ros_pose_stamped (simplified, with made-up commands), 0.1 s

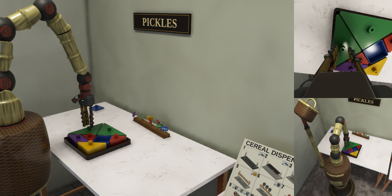R 472 -81 97, 1 -1 -100, -8 -100 1, 36. Base. Camera -626 -1242 757, 79 53 -31, 56 -83 -1
pose: {position: {x: 0.4722, y: -0.0812, z: 0.0967}, orientation: {x: 0.999, y: -0.039, z: 0.007, w: 0.003}}
gripper: {position: 0.0364}
base: {forward: 0.0000, left: 0.0000, turn_left: 0.000}

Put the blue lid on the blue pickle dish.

pose: {position: {x: 0.4762, y: -0.0764, z: 0.1074}, orientation: {x: 0.999, y: -0.039, z: 0.005, w: 0.003}}
gripper: {position: 0.0395}
base: {forward: 0.0001, left: 0.0000, turn_left: 0.000}
